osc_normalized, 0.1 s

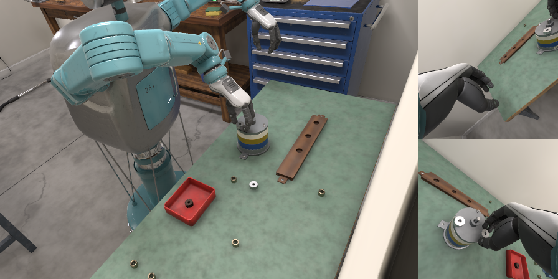R 488 -107 105, 0 0 -100, 90 -43 0, 23, tips 15 28 125, 24 66 126, 6 66 125. L 470 231 169, 0 0 -100, -97 25 0, 30, tips 15 -24 125, 23 -70 126, 6 -69 125. Base. Camera 722 -700 606, -38 66 -65, 91 39 -14

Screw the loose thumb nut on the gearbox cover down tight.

[0.000, 0.000, 0.000, 0.002, -0.001, 0.165, 0.75, 0.000, 0.000, 0.000, -0.001, -0.017, 0.001, 0.000, -0.008, 0.001, 0.000, 0.000, 0.000, 0.000, 0.000, 0.000, 0.37, 0.000, 0.000, 0.000, 0.000, 0.000, 0.000, 0.000, 0.000, 0.000, 0.000, 0.000, 0.000]
